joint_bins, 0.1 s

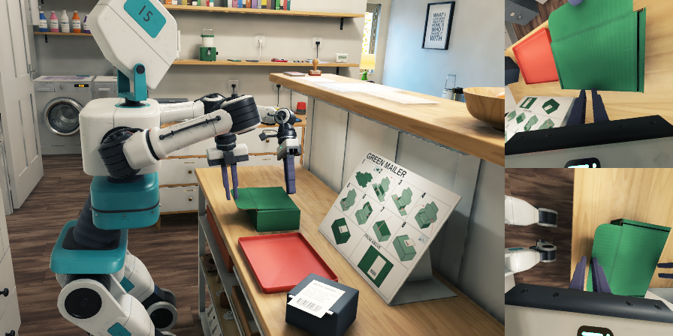R joints 111 10 -103 108 100 -76 6, 374 19 886, 13 0 -99, 99 -2 13, 14. L joints 96 20 -97 63 -61 70 37, 578 17 895, -1 -47 -88, 2 88 -47, 14. Torso joints 280. Base. Camera 132 -1316 1400, 22 93 -29, 98 -22 3

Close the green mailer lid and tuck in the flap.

128 128 128 128 128 128 128 28 127 128 128 128 128 127 128 28 128 128 128 128
